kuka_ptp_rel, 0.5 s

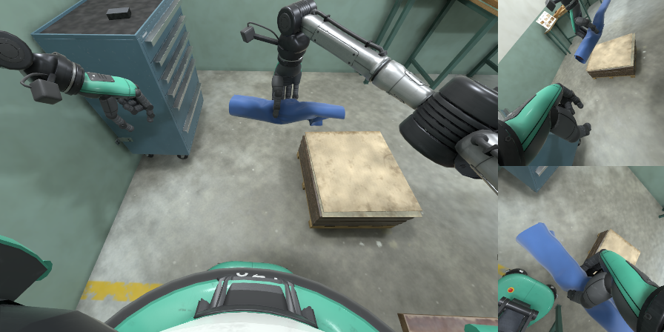R joints 80 14 -70 61 68 -96 44, 551 -47 154, -57 1 -82, 82 -2 -57, 24, tips 21 18 125, 21 60 127, 4 54 126, -13 54 121, -28 51 109. L joints 30 84 -25 114 99 -58 -23, 444 304 193, -1 -1 -100, -70 72 0, 20, tips 15 -22 124, 16 -72 125, 6 -43 74, -10 -41 66, -21 -39 60. Torso joints 284. Base. Head 4 52. Camera 110 6 526, 55 4 -83, 6 -100 0

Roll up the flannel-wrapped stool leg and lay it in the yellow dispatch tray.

R: PTP_REL {A1 0.02, A2 -0.01, A3 -0.02, A4 0.27, A5 -0.04, A6 -0.10, A7 0.25}
R: GRIP(9.3)
L: PTP_REL {A1 -0.31, A2 0.56, A3 0.04, A4 0.08, A5 0.54, A6 0.48, A7 -0.32}
L: GRIP(20.4)
SET_base({forward 20.3, left 1.2, turn_left 0.00})
